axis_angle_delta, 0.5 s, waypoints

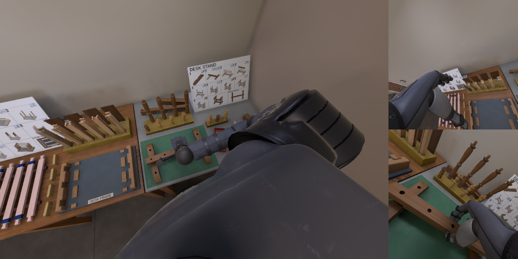R 362 -149 71, 2 0 -100, 94 -34 2, 25, tips 15 25 124, 23 65 125, 6 65 125, -10 42 56, -22 41 51. L 562 219 615, 0 0 -100, -100 0 0, 96, tips 15 12 123, 21 -106 124, 4 -106 125, -13 -107 122, -28 -104 102. Base. Head -41 62. Camera 100 -41 800, 36 -31 -88, -65 -76 0

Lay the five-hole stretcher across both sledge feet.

right position: 0.0 0.2 -0.6; rotation: 0.90 -0.41 0.11 0.3; gripper: 1.0; thumb: 0.0 1.3 -0.3; index: -0.1 -0.7 -0.2; middle: 0.0 -0.5 -0.2; ring: 0.0 0.0 0.0; little: 0.1 0.0 0.0
left position: 0.0 -0.1 0.1
base: 0.0 0.0 0.0
head: 0.1 0.0
